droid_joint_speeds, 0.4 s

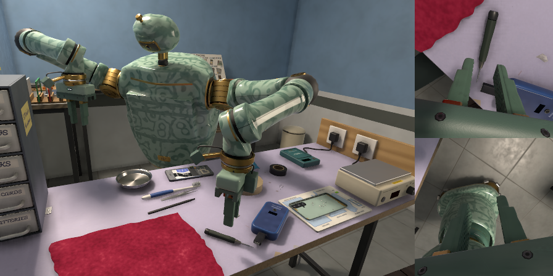R joints 153 48 -111 131 -91 99 -135, 409 -184 170, 0 -1 -100, 1 -100 1, 32. L joints 134 57 -121 91 -106 95 -96, 585 376 70, 2 0 -100, -99 11 -2, 26. Torso joints 140. Base. Camera 1049 447 419, -90 -26 -34, -30 95 5

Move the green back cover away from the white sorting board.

[0.00, 0.00, 0.00, 0.00, 0.00, 0.00, 0.00, 0.71, 0.02, 0.02, 0.00, 0.01, -0.01, 0.01, -0.01, 0.40, 0.000, 0.000, 0.000, 0.000]
